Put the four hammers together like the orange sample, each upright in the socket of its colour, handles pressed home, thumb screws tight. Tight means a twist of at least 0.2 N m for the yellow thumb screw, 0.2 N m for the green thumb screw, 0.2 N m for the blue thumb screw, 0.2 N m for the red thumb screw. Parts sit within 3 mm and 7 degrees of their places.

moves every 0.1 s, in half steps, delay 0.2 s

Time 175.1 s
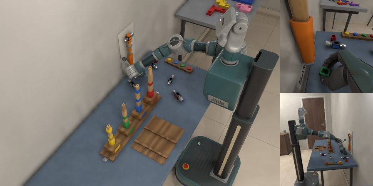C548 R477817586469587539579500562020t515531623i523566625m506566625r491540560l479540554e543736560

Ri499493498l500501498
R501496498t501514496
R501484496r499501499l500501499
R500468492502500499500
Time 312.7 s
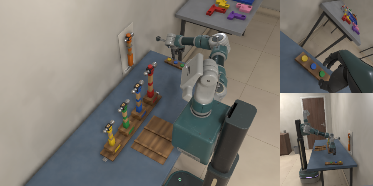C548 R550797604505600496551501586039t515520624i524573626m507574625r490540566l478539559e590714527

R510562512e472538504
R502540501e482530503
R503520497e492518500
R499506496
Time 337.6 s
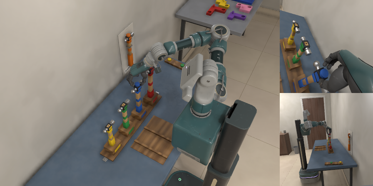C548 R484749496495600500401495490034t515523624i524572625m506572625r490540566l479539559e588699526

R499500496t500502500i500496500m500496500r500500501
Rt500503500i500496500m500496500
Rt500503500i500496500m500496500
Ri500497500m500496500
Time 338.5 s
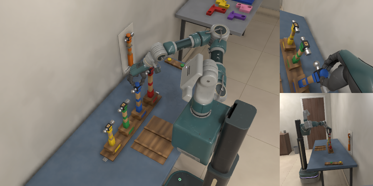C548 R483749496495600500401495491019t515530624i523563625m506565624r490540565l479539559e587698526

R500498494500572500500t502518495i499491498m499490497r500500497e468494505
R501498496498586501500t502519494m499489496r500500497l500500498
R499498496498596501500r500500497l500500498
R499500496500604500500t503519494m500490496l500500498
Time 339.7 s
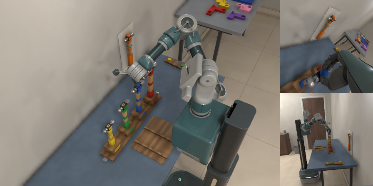C548 R483749496501600504537496593019t515530624i523563625m506565625r490541557l478541551e538673512

R500500500498608501500r500501499
R499498498498608501500
R501500498498608501500
R501500498498608501500e501516510
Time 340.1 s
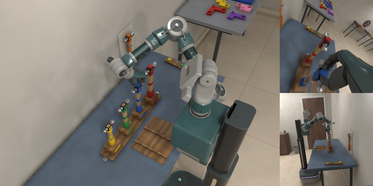C548 R483749496503600502588496547019t515530624i524563625m507565625r490542556l478541551e530676509

R501498498498610501500
R501498498500610500500
R501500498500608500500t502515495i499494498
R501498498499608502500i499493498m499492497e561522539
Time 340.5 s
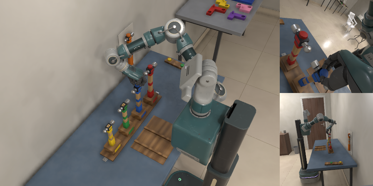C548 R483749496504600499595496469019t516530624i524563625m507565625r490543556l478541551e533679513

R501498498499608502500t502515496i499494498e579534546
R501498498499608502500t502512497i499495499m499493498e592540547
R501498498498610501500t502514496i499494498e602538540
R503498497498610501500t502517495i499493498m500492497
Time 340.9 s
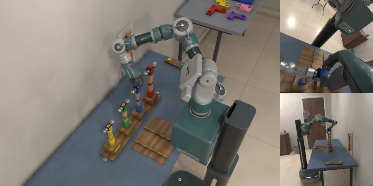C548 R483749496501600497536496407019t516530624i524563625m506564625r490543556l478541551e549685521

R503498497501608502500e611526519
R503498495501608502500i498492498m500491497e610534513
R501498496501606502500
R501498498501602502500
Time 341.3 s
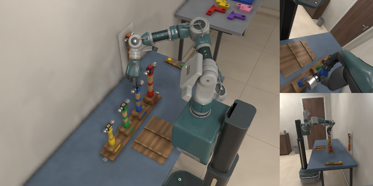C548 R483749496499600497468496405019t515530624i524563625m506564625r490543556l478541551e571690526

R501498496499588502500t502515496m500492497e566502490
R498498494499570502500t502512497i499494499m500494498e546512495
R499498496498540501500t501506499i500497499m500497499
R499498498500508500500t500501500i500501500m499500500
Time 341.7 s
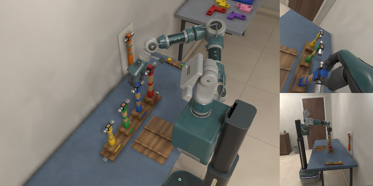C548 R483749496496600498413496452019t515529624i523563625m506564625r490543556l478541551e585691525

R499498498502480499500t500499500m500501500
R501498498502460499500i500502500m500502500
R501498498499436498500t500499500i500502500m500502500
R499500498501412498500t500498500i500504500m500503500
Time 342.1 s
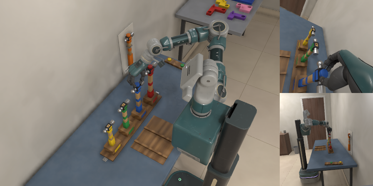C548 R483749496496600498415496448023t516527625i524564625m505565625r490543556l478541551e584693525

R497500497502396499500t500493500i500507500m500506500r500498503l501498502
R498500494500392500500m501505500r500498506l500498505
R501498496499392498500t500496500r500499505l500498505
R501498496502392499500r500500503
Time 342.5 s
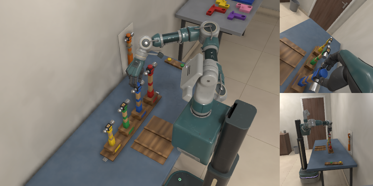C548 R483749496498600497463496407032t515523625i524569625m506570625r490541557l479540552e567695527

R499500496502392499500r500500502e398494483
R501500498502392499500r500500502l501500502
R501500498504392499500r500500502
R501500498504392499500r500500502e421482468
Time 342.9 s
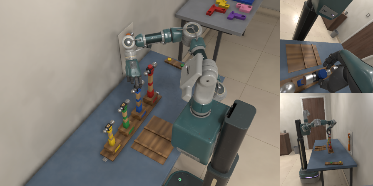C548 R483749496501600496539496408036t515521625i524572625m506572625r490541562l478539556e547694524

R499500496504392499500r500500502l500500502e431446455
R499498496504392499500r500500502e444430449
R501498496504392499500e459434451
R501498498504394499500e477448461
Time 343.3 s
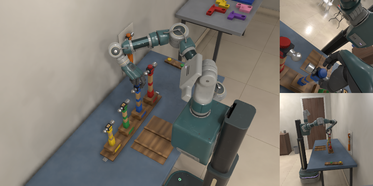C548 R483749496503600498593497463036t515521625i524572625m506572625r490541565l479539559e533685516

R502498499504394499500e490450465
R501500498502392499500
R501500496502392499500e517476495
R501498498502394499500
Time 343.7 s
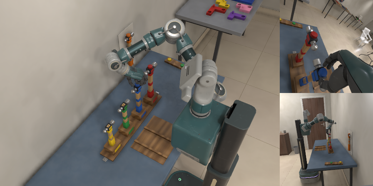C548 R483749496503600502592496539036t515521625i524572625m506572625r490541565l479539559e531675509

R501498498502394499500
R501498498502394499500e558494521
R501500498502394499500
R501498496502394499500
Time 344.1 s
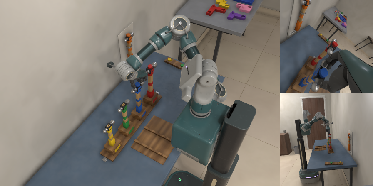C548 R483749496501600504538496593036t515521625i524572625m506572625r490541565l479539559e540673512

R501498498502394499500
R501498498502394499500
R501500498502394499500
R502500499502392499500
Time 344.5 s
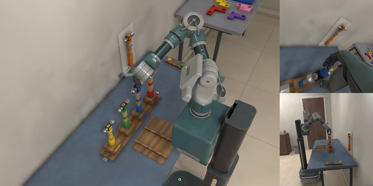C548 R483749496498600504462496592036t515521625i524572625m506572625r490541565l479539559e560678520

R500498500502398499500
R500498500500408500500e590556508
R499500498500416500500
R498500501500428500500
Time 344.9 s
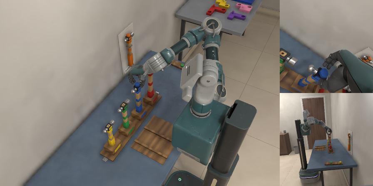C548 R483749496497600502409496541036t515521625i524572625m506572625r490541565l479539559e582691525

R498498501498444501500
R500498500499470502500
R501500498501490502500
hold
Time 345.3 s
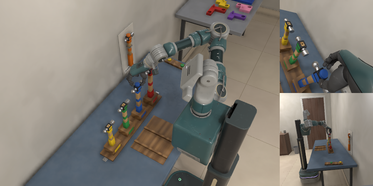C548 R483749496496600500400496495036t515521625i524572625m506572625r490541565l479539559e587696525

hold
hold
hold
R501500498
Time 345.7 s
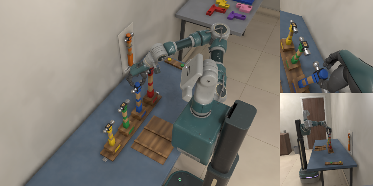C548 R483749496495600500400495493036t515521625i524572625m506572625r490541565l479539559e587696525

R501500498499500498500
R501500498
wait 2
R501500498t500501500
R501502496t500508499i500497500m500496499
Rt500503500i500498500m500498500
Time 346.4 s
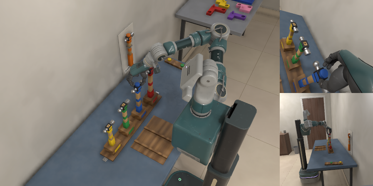C548 R483749496496600500400496493036t515521625i524572625m506572625r490541565l479539559e587696525

R501500496t500505500i500495500m500495500
Rt500503500i500495500m500496500
Rt500504500m500495500
Ri500499500m500499500
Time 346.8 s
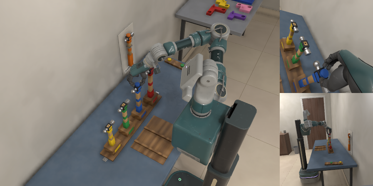C548 R484749496496600500400496493024t516527624i524566625m506567625r490541565l479539559e587697525

Rt501517495i499493498m500492497r500500499l500501499
Rt502528489i498487496m499486494r500500497l501500497
R501498498500504500500t503529488i498486495m499485493
R501498498500522500500t502524491i498488496m499486494r500500497l501501497
R501498496500544500500t501516495i499492498m500489496r500500497l501501497
